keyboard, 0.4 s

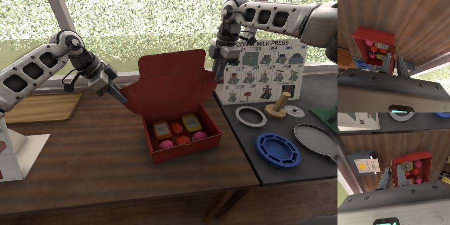R 181 298 513, -5 100 -1, 29 0 -96, 19. L -161 322 411, 44 89 13, -29 0 96, 19. Base. Head -16 44. Camera 509, 0 69 72, 100 0 0

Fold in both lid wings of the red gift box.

R> x19 L> w1 x19
